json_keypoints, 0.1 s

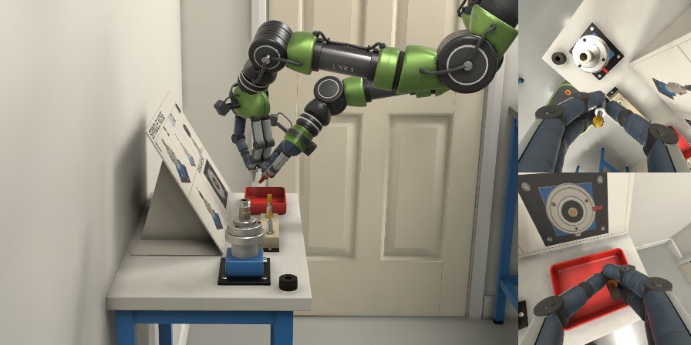R 526 -323 88, 52 -37 -77, -37 -91 19, 0, tips 0 -7 145, 12 7 146, -12 10 147. L 609 10 211, -3 5 -100, 52 -85 -6, 1, tips 0 10 145, 12 -8 147, -12 -9 147. Base. Camera 789 1486 626, -13 -95 -28, -99 13 0
{"right": {"points": [463.9, -278.9, 180.6, 530.2, -314.0, 86.3, 522.8, -332.2, 90.1], "thumb": [0.0, -7.1, 145.1], "index": [11.5, 6.7, 146.4], "middle": [-11.5, 10.0, 147.3]}, "left": {"points": [612.2, 3.5, 331.2, 614.0, 1.0, 210.8, 603.2, 18.8, 212.0], "thumb": [0.0, 9.6, 145.2], "index": [11.5, -8.1, 146.6], "middle": [-11.5, -8.6, 147.0]}, "base": [0.0, 0.0, 0.000]}

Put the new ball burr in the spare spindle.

{"right": {"points": [464.1, -278.9, 180.8, 530.3, -313.9, 86.5, 523.0, -332.2, 90.3], "thumb": [0.0, -3.2, 143.3], "index": [11.5, 4.8, 145.6], "middle": [-11.5, 4.4, 145.3]}, "left": {"points": [626.9, 38.9, 334.3, 627.8, 37.6, 213.9, 617.9, 54.9, 215.3], "thumb": [0.0, 6.7, 144.2], "index": [11.5, -5.9, 145.3], "middle": [-11.5, -4.4, 145.1]}, "base": [0.0, -0.1, 0.000]}
